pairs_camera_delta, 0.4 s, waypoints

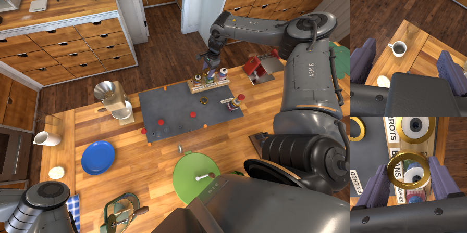R 213 -296 769, 0 37 93, -41 -85 33, 58. L -698 48 267, -45 -26 86, 77 -59 23, 94. Base. Head -39 69. Camera 1688, 0 -36 -93

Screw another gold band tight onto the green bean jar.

R: position x=+41 y=-21 z=+18 rotation rx=+0.3 ry=-2.0 rz=-4.5 grip=-6 | L: position x=+0 y=+0 z=-1 | base forward=+0 left=+0 turn_left=+0.0
